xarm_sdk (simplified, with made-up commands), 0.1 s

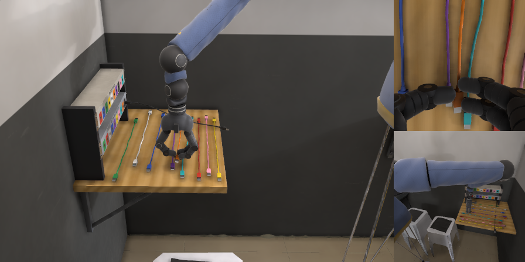R 663 -472 887, 0 -1 -100, -100 1 0, 5, tips 0 -17 158, 15 7 160, -15 14 160. Base. Camera 593 594 1557, 0 -88 -47, -100 -1 1
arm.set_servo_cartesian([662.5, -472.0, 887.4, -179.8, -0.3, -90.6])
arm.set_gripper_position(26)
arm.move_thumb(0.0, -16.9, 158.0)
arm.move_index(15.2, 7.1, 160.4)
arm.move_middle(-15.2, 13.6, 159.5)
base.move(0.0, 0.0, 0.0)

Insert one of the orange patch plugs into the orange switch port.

arm.set_servo_cartesian([672.0, -433.8, 890.9, -179.9, -0.3, -93.6])
arm.set_gripper_position(0)
arm.move_thumb(0.0, -14.2, 156.5)
arm.move_index(15.2, 4.2, 158.8)
arm.move_middle(-15.2, 11.5, 158.7)
base.move(-0.1, 0.0, 0.0)
